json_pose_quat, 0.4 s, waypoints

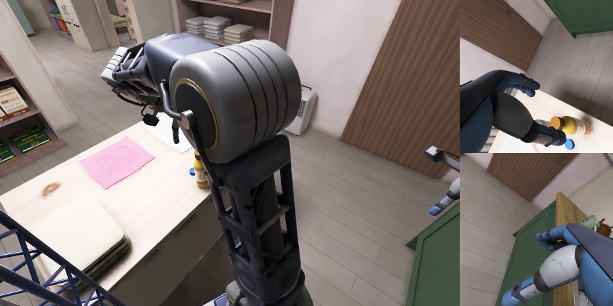R 617 116 1012, -4 9 -100, 99 10 -3, 81, tips 13 -10 103, 18 89 104, 3 90 105, -11 90 102. L 206 538 1024, 0 0 -100, -100 -3 0, 68, tips 13 1 105, 20 -81 105, 5 -78 105, -9 -34 55. Camera 97 75 1398, 32 65 -69, 90 -44 0
{"right": {"position": [0.617, 0.116, 1.012], "rotation": [0.044, -0.671, -0.740, -0.018], "gripper": 0.081, "thumb": [0.013, -0.010, 0.103], "index": [0.018, 0.089, 0.104], "middle": [0.003, 0.090, 0.105], "ring": [-0.011, 0.090, 0.102]}, "left": {"position": [0.206, 0.538, 1.024], "rotation": [0.002, 0.717, -0.697, 0.001], "gripper": 0.068, "thumb": [0.013, 0.001, 0.105], "index": [0.020, -0.081, 0.105], "middle": [0.005, -0.078, 0.105], "ring": [-0.009, -0.034, 0.055]}}

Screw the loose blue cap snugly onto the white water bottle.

{"right": {"position": [0.554, 0.250, 0.975], "rotation": [0.225, -0.530, -0.815, -0.065]}, "left": {"position": [0.193, 0.556, 1.002], "rotation": [0.013, 0.754, -0.657, 0.014], "gripper": 0.064, "thumb": [0.013, 0.000, 0.105], "index": [0.020, -0.078, 0.105], "middle": [0.005, -0.077, 0.105]}}
